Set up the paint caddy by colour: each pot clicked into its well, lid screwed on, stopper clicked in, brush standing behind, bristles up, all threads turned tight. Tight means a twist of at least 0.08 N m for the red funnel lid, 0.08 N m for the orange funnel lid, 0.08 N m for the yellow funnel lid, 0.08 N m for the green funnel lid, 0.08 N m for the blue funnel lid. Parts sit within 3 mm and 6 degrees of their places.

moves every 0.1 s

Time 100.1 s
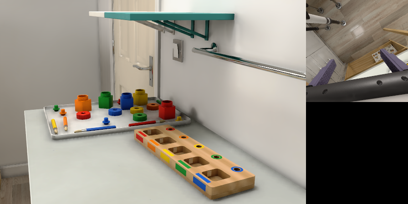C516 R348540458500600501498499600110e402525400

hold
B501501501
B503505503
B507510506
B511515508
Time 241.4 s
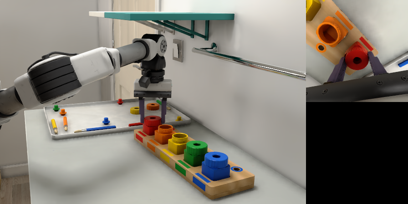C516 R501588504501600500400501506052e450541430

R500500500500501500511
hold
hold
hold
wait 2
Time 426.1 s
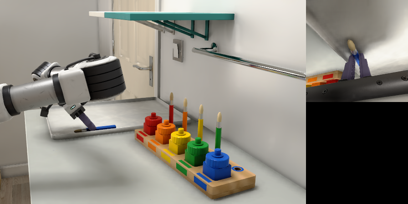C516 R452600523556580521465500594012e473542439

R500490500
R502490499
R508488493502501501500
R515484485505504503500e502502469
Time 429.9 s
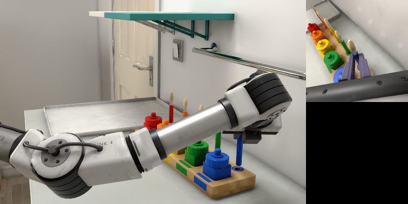C516 R552577440504560580600500495012e465570386

R499510500
R499511500
R500512500
R500511500
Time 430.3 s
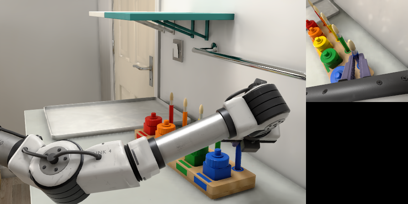C516 R552581440504560580600500495012e464573385

R500511500
R500509500
R500506500
R500504500499500501500
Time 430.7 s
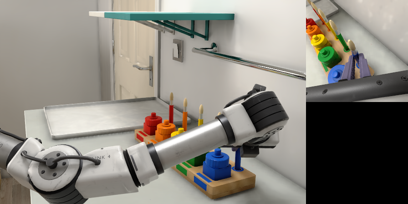C516 R552583440504559580600500495012e463575385

R501504500
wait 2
R500502500499500500500
R500500500499500500515
hold
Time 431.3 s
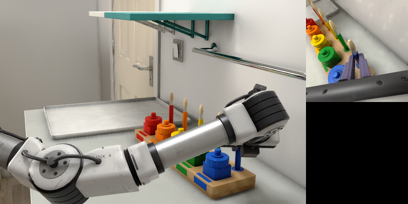C516 R552583440504560580600500495012e463575385

hold
hold
hold
hold
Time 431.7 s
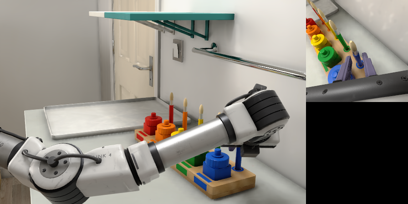C516 R552584440504560580600501495027e464574385

hold
hold
hold
hold
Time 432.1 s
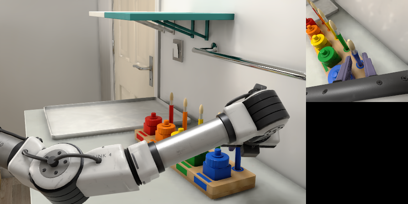C516 R552583440504560580600501495027e464574385

hold
hold
hold
hold
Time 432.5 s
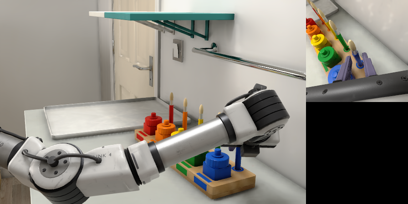C516 R552583440504560580600501495027e464574385

hold
hold
hold
hold
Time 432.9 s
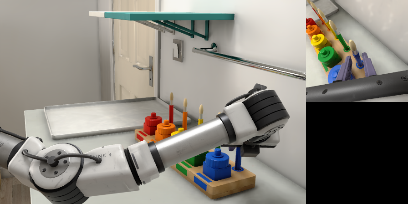C516 R552583440504560580600501495027e464574385

hold
hold
hold
hold
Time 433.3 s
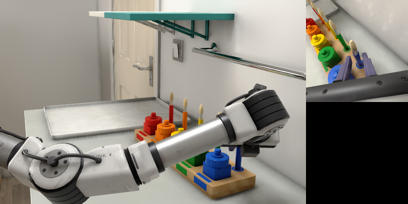C516 R552583440504560580600501495027e464574385

R500497497
R500492494
R499485489
R498480486499500500504
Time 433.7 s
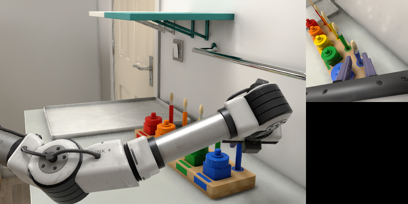C516 R552579436504560580600501495027e464572385

R494474484497500500500
R490471484495500500512
R483467484491500501500
R478465485488500501513
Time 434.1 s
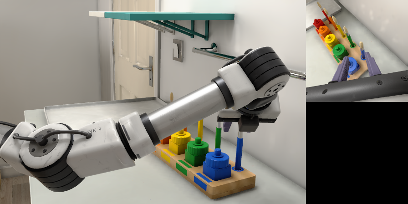C516 R546566429503568573600501495045e462564381

R477465486487500501500
R478468487488500501503
R483476490490500501500
R488484493493500501500e494481495
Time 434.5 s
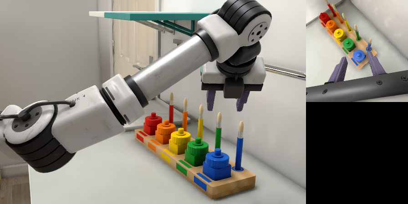C516 R538554424503579561600500495050e459553377

R495493496e496487497
hold
R500500500
hold
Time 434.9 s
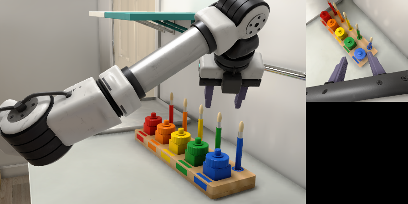C516 R537553424503580560600501495050e458550376

hold
hold
hold
hold
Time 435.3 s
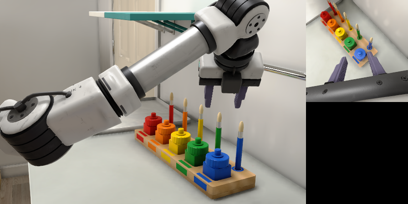C516 R537553424503580560600501495050e458550376

hold
hold
hold
hold
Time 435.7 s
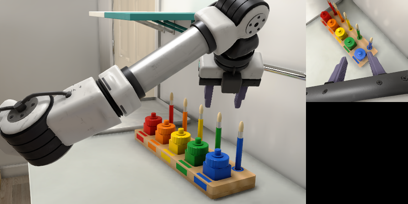C516 R537553424503580560600501495050e458550376

done
